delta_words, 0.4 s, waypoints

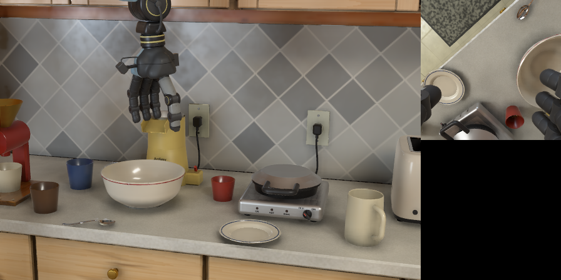R -124 309 1510, 7 100 4, -55 1 84, 119, tips 0 -75 176, 30 68 178, 0 68 178, -30 68 178. Camera 1512, 0 24 97, 100 -1 0

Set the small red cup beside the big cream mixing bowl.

R right 57 down 58 away 79 tipaway 3 cw 3 tipright 5 close 10t500507501i500493501m500493501r500493501
